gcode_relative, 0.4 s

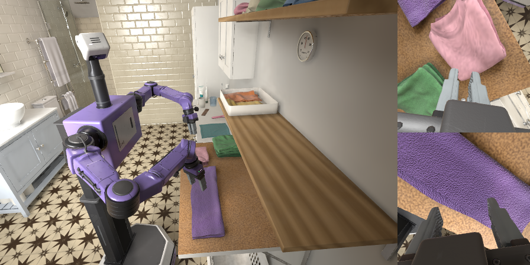R 481 -91 976, 19 5 -98, 79 -61 12, 66. L 401 316 1035, 19 -19 -96, -79 56 -27, 18. Base. Camera 597 -817 1647, -12 87 -47, 99 12 -3

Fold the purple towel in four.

T1 G91 G1 X4.3 Y56.5 Z-2.5 A1.2 B4.0 C-12.2 S66.5
T2 G91 G1 X-3.6 Y39.7 Z13.0 A-0.8 B2.6 C-10.8 S17.7
